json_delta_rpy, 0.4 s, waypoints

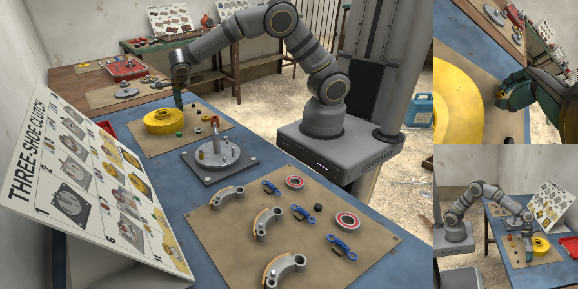R 427 -357 19, -1 0 -100, -26 -97 0, 22, tips 12 22 104, 20 56 105, 5 57 105. Base. Camera 731 495 405, -39 -75 -54, -86 51 -8

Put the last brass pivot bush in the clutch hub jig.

{"arm": {"position": {"x": -0.1, "y": -0.1, "z": -0.1}, "grip": 0.15, "thumb": {"thumb_x": 0.0, "thumb_y": 5.0, "thumb_z": 0.0}, "index": {"index_x": 0.0, "index_y": -4.0, "index_z": 0.0}, "middle": {"middle_x": 0.0, "middle_y": -5.0, "middle_z": 0.0}}, "base": {"forward": 0.3, "left": -0.2, "turn_left": 0.0}}
